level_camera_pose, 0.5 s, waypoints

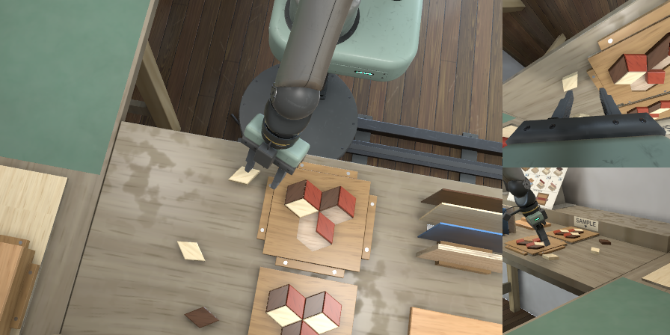R 21 928 268, -21 93 -31, 82 0 -57, 50. Camera 990, 0 96 29, 100 0 0
R505732317479593469582500443050

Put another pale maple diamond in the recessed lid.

R496736320474592473572500430050
